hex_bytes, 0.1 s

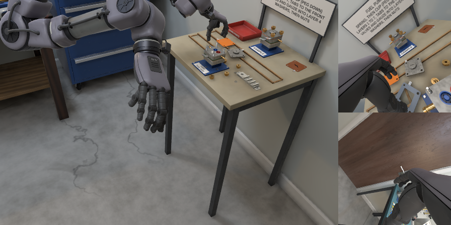R -45 506 564, -36 87 -35, 56 -10 -82, 96, tips 15 -12 123, 26 105 124, 5 106 125, -16 106 122, -40 102 103. L 236 707 1336, 1 100 0, -86 1 -52, 68, tips 15 -5 124, 24 -88 125, 5 -88 125, -11 -40 66, -27 -37 60. Base. Camera 797, 2 66 75, 100 -3 0

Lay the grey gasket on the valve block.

8008008008008008000008008008008008008008008008008008008008008008007E37FD83680A7F76754AA800800800800800800800800800800800800800800800800800800
